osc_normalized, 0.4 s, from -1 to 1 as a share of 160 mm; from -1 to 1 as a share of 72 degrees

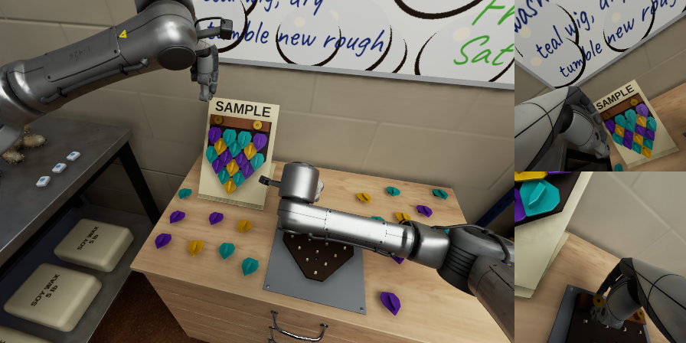R 611 -77 43, -1 0 -100, 90 -44 -1, 11, tips 15 31 134, 17 68 135, 7 49 67, -11 46 60. L 654 162 362, 0 0 -100, -100 0 0, 5, tips 17 -35 122, 19 -66 124, 7 -47 80, -11 -44 71. Base. Camera 137 8 631, 72 7 -69, 9 -100 0

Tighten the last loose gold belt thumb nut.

[0.007, 0.003, 0.000, -0.004, -0.004, 0.114, 0.76, -0.012, -0.077, 0.018, -0.005, 0.044, 0.015, 0.000, 0.000, 0.000, 0.000, 0.000, 0.000, 0.002, 0.002, -0.001, 0.000, 0.000, 0.000, 0.91, 0.000, 0.000, 0.000, 0.000, 0.000, 0.000, 0.000, 0.000, 0.000, 0.000, 0.000, 0.000, 0.000, 0.000, 0.000]
